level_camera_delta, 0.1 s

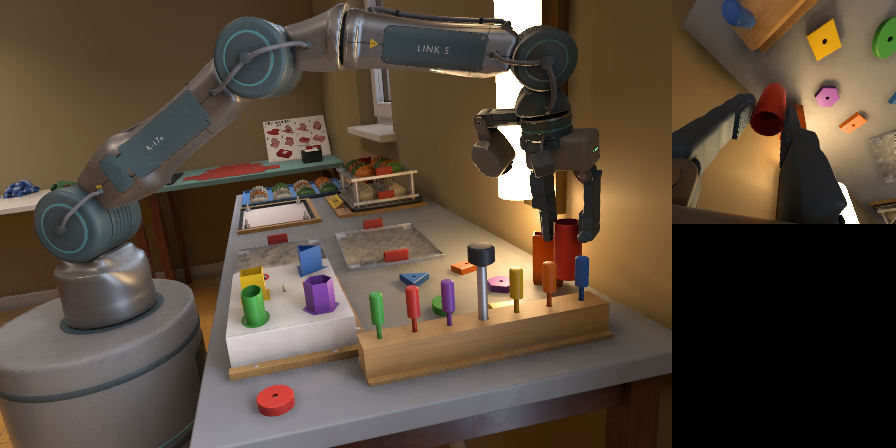R 298 228 671, 13 98 13, -71 0 71, 36. Base. Camera 336, -3 26 96, 99 11 0

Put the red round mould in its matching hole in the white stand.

R479454503500497501494 B500500500
